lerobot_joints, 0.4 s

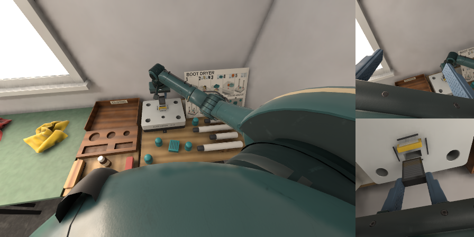R joints 52 20 -38 61 28 -85 45, 640 -256 937, 30 -14 -95, 42 91 0, 39. L joints 69 39 -12 133 -115 88 9, 424 145 1418, 80 -57 -18, -59 -71 -38, 110. Torso joints 497. Base. Head -32 50. Camera 95 -40 1420, 54 -33 -77, -52 -85 0
{"right_j1.pos": 52.3, "right_j2.pos": 19.5, "right_j3.pos": -38.3, "right_j4.pos": 61.0, "right_j5.pos": 27.7, "right_j6.pos": -85.4, "right_j7.pos": 45.1, "right_grip.pos": 35, "left_j1.pos": 68.7, "left_j2.pos": 38.7, "left_j3.pos": -11.9, "left_j4.pos": 133.3, "left_j5.pos": -115.0, "left_j6.pos": 87.6, "left_j7.pos": 9.4, "left_grip.pos": 100, "t1.pos": 496.6, "forward.pos": 0.0, "left.pos": 0.0, "turn_left.pos": 0.0, "pan.pos": -31.6, "tilt.pos": 50.4}

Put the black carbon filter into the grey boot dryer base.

{"right_j1.pos": 52.4, "right_j2.pos": 19.1, "right_j3.pos": -38.4, "right_j4.pos": 60.0, "right_j5.pos": 27.6, "right_j6.pos": -84.4, "right_j7.pos": 44.5, "right_grip.pos": 31, "left_j1.pos": 68.7, "left_j2.pos": 38.7, "left_j3.pos": -11.9, "left_j4.pos": 133.3, "left_j5.pos": -115.0, "left_j6.pos": 87.6, "left_j7.pos": 9.4, "left_grip.pos": 100, "t1.pos": 496.7, "forward.pos": -0.1, "left.pos": 0.0, "turn_left.pos": 0.0, "pan.pos": -31.6, "tilt.pos": 50.4}
